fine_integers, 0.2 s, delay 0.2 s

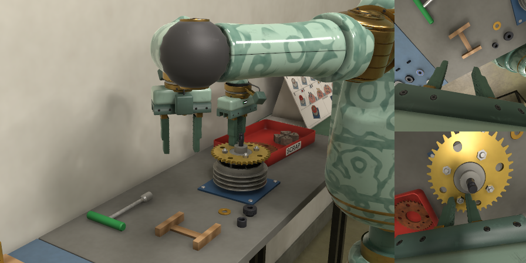R 418 -25 956, 0 0 -100, 14 99 0, 21. L 360 305 1051, 0 1 -100, -71 -70 0, 49. Base. Camera -196 1081 1402, 53 -79 -32, -83 -56 0
41793,-2491,95609,-2264,-31306,2,2130,35953,30538,105138,-28964,12051,56,4935,0,0,0

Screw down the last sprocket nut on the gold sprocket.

41812,-2541,95632,12313,-28864,34,2129,35947,30521,105161,-28962,12050,55,4935,-1,-1,1
